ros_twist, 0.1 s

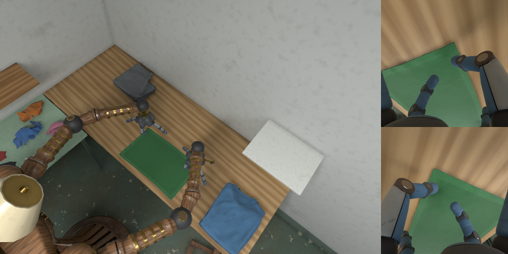R 859 -217 873, -2 1 -100, -94 35 2, 42, tips 0 -31 179, 146 0 158, 0 31 179, -140 0 163. L 853 218 875, -1 -1 -100, 92 38 -2, 42, tips 0 31 179, 146 0 157, 0 -31 179, -146 0 157. Base. Camera 303 -539 2520, 41 28 -87, 65 -76 6

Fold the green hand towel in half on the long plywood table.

right_twist: {linear: {x: 0.035, y: 0.004, z: -0.013}, angular: {x: 0.01, y: 0.03, z: -0.11}}
right_gripper: {position: 0.042}
right_thumb: {thumb_x: 0.000, thumb_y: 0.000, thumb_z: 0.000}
right_index: {index_x: 0.000, index_y: 0.000, index_z: 0.000}
right_middle: {middle_x: 0.000, middle_y: 0.000, middle_z: 0.000}
right_ring: {ring_x: 0.000, ring_y: 0.000, ring_z: 0.000}
left_twist: {linear: {x: 0.030, y: 0.001, z: -0.014}, angular: {x: 0.00, y: 0.09, z: 0.12}}
left_gripper: {position: 0.042}
left_thumb: {thumb_x: 0.000, thumb_y: 0.000, thumb_z: 0.000}
left_index: {index_x: 0.000, index_y: 0.000, index_z: 0.000}
left_middle: {middle_x: 0.000, middle_y: 0.000, middle_z: 0.000}
left_ring: {ring_x: 0.000, ring_y: 0.000, ring_z: 0.000}
cmd_vel: {linear: {x: 0.000, y: 0.000}, angular: {z: 0.00}}
